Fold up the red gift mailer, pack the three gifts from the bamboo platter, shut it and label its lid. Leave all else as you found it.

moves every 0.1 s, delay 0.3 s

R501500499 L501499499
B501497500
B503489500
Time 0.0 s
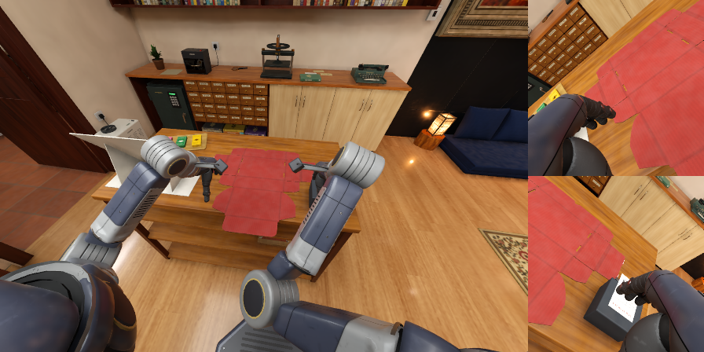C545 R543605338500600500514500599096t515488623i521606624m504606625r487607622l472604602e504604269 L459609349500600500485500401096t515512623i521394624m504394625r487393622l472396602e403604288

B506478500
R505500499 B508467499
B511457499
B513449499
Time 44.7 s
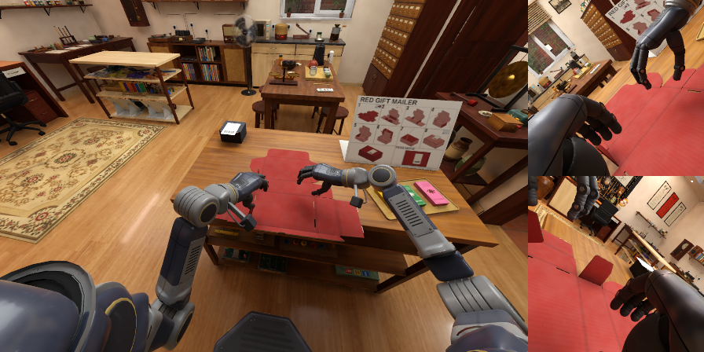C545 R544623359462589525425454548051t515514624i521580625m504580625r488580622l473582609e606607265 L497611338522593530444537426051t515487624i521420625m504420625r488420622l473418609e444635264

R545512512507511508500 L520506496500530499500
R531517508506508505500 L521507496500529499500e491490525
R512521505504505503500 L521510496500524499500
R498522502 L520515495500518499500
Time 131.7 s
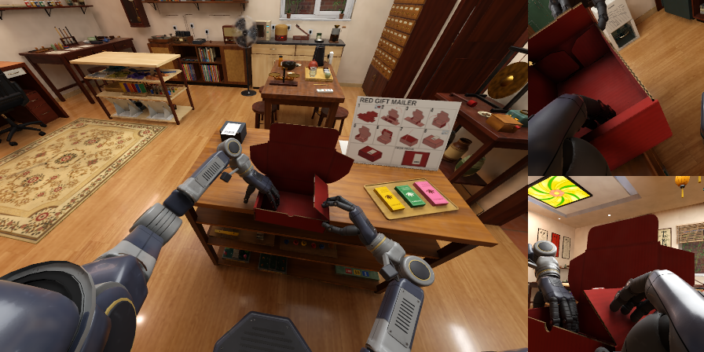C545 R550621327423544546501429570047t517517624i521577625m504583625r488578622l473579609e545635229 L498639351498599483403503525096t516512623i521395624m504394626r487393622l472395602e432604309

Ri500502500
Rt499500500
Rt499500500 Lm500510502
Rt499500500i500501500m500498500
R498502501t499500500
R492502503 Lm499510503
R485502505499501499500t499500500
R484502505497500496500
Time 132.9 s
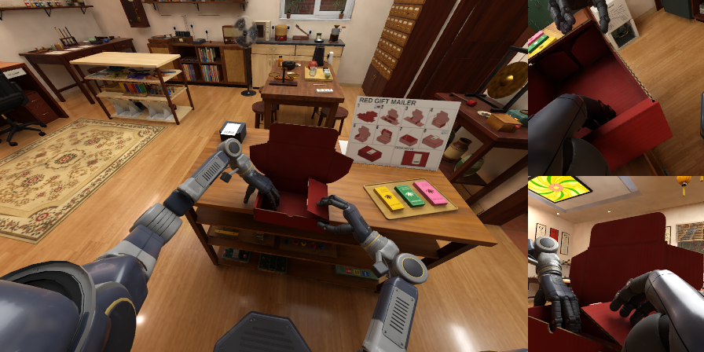C545 R546621328427551545497431573050t516513624i521577625m504579625r488576621l473575609e544635228 L498639351498599483403502525096t516512623i521395624m504394625r487393622l472395602e432605309

R497504503491497483500 Lm500509504
R498504503491498483500
R498504502491498483500
R498504502492498483500 Lm499510503
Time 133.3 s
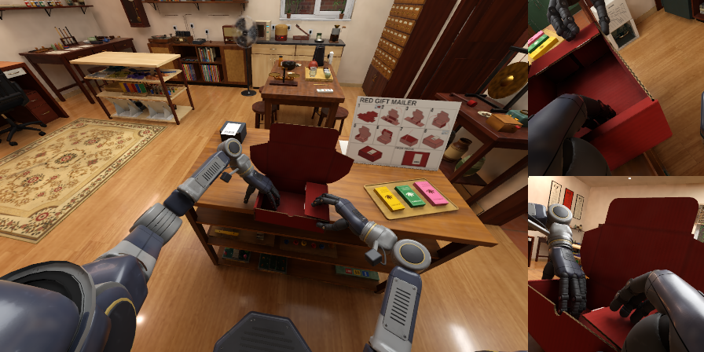C545 R545623329440573535478444580050t517513625i521577625m504579625r488578622l473575609e552636231 L498639351498599483403502525096t516512623i521395624m504394625r487393622l472395602e432605309

R498504502493498483500
R498503502494499483500e526497514
R497503502494499482500
R498504501494498483500
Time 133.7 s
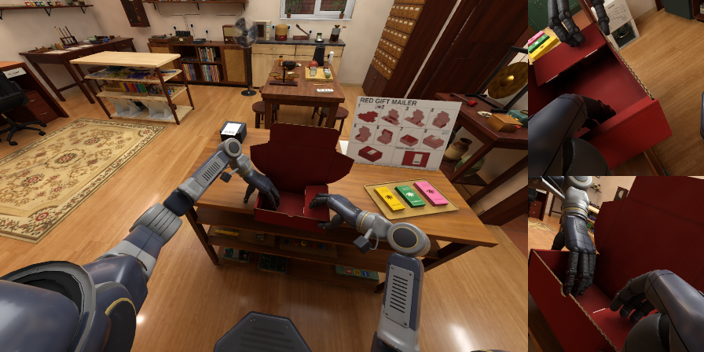C545 R544625329461589524463461585050t517513625i521577625m504579625r488577622l473575609e563636237 L498639351498599483403503525096t516512623i521395624m504393625r487393622l472395602e432605309

R498504501494498483500
R498505501494498483500
R498506501494496483500
R500506500493494483500
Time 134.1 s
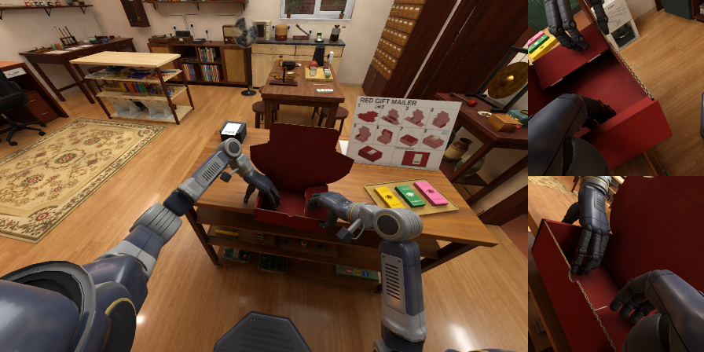C545 R544626329486598515454480586050t517513625i521577625m504579625r488578622l473575609e574633245 L498639351498599483403503525096t516512623i521395624m504393625r487393622l472395602e432604309

R503507498494493485500
R508507495496490491500r500499500
R512506494498486496500r500499500
R511506500499484499500r500499499
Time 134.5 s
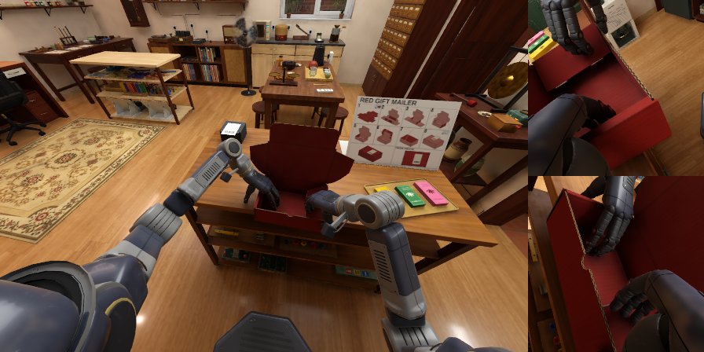C545 R545627329507599508446498584050t517513625i521577625m504579625r488578622l473575609e580630253 L498639351498599483403503525096t516512623i521395624m504393625r487393622l472395602e432604309

R507506508499485500500t497501500i500502500m500502500r500500499l500505500
R504505509499491500500i500499500m500499500r500499500l500499500
Ri500499500r499500500
hold
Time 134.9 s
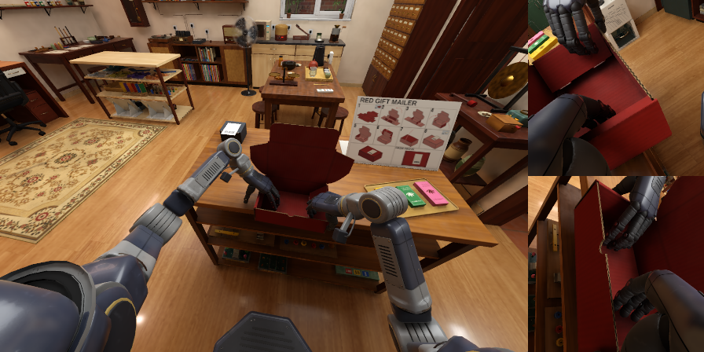C545 R549630329513599508428503570053t518510625i521578625m504579625r488580621l473577610e584627255 L498639351498599483403503525096t516512623i521395624m503393625r487393622l472395602e432605309

R500501500500500501500 Lm499510503
hold
hold
hold
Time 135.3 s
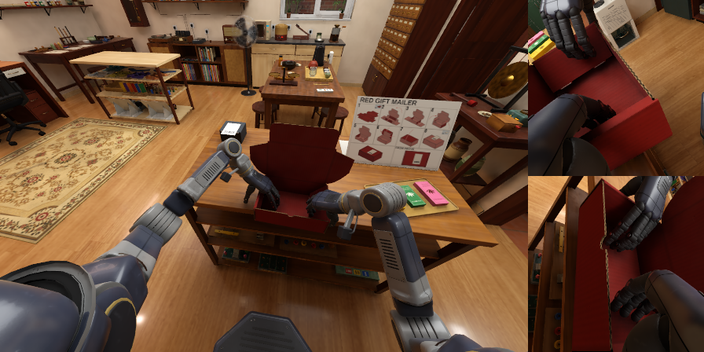C545 R549630330512599509426503567051t514512625i521577625m504579625r487580621l473575609e585627255 L498639351498599483403503525096t516512623i521395624m504393625r487393622l472395602e432604309

hold
hold
hold
hold
hold
hold
hold
hold
hold
hold
Lm499510503
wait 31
Lm499509503
hold
hold
hold
hold
hold
hold
hold
hold
hold
hold
hold
hold
hold
hold
hold
hold
hold
hold
hold
R501503501499493501500t501506500i500498500m500498500r501500500
R502505502498487502500t501509499i500497500m500497500r501499500
R503506502498486503500i500497500
R503505501498487503500t501507499
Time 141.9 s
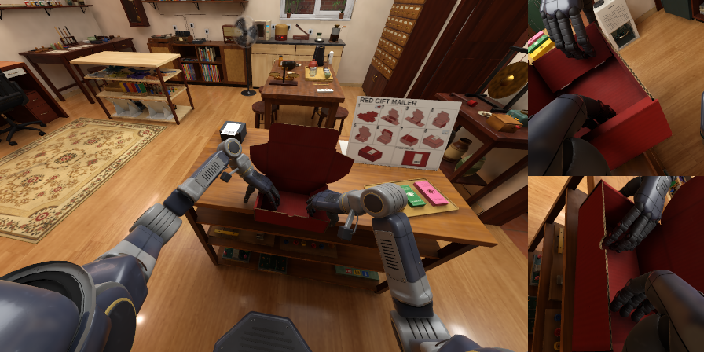C545 R549630330511599509425503566051t514512625i521577625m504579625r487580621l473575609e585627256 L498639351498599483403503525096t516512623i521395624m504394625r487393622l472395602e432605309

R503504501498488502500t501509499i500496499m500496499l500498500
R503504501498488502500t500509499m500495499r500499500
R503504501498488503500t500509499i500496500m500494500l500497500
R503503502499489503500t500509499i500495500m500494500r500499500
